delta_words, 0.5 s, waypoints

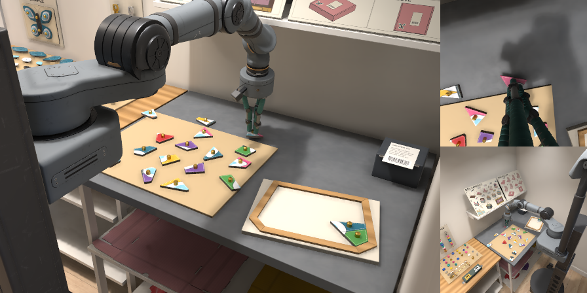R 115 628 1195, 1 99 14, 100 -1 -1, 10. Base. Camera 666, 1 50 86, 100 -1 0

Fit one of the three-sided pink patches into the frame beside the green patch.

R right 20 up 54 near 66 tipnear 3 cw 19 tipleft 2 close 10
